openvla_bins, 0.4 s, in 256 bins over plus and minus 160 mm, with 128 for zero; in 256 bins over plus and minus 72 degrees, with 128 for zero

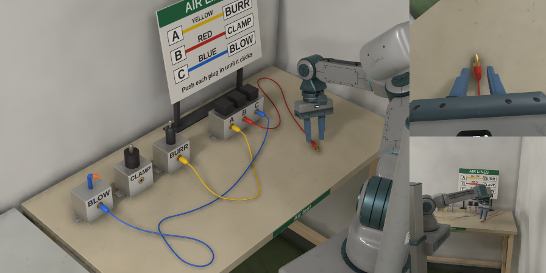R 345 1 2137, 10 94 33, -96 17 -22, 32. Base. Camera 2147, 0 -81 -59

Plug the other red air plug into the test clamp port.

128 142 138 128 128 128 74 128 128 128
